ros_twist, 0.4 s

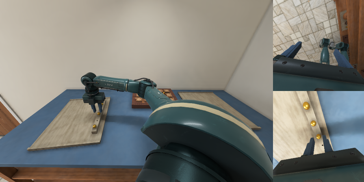R 530 -328 70, 0 0 -100, -84 -53 1, 28. L 300 280 148, 1 1 -100, 0 -100 -1, 110. Base. Head -57 30. Camera 78 -76 472, 47 -73 -50, -84 -54 0

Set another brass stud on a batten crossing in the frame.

right_twist: {linear: {x: 0.000, y: 0.001, z: -0.041}, angular: {x: 0.00, y: 0.00, z: 0.00}}
right_gripper: {position: 0.028}
left_twist: {linear: {x: 0.000, y: 0.000, z: 0.000}, angular: {x: 0.00, y: 0.00, z: 0.00}}
left_gripper: {position: 0.110}
cmd_vel: {linear: {x: 0.000, y: 0.000}, angular: {z: 0.000}}
head: {pan: 0.00, tilt: 0.00}
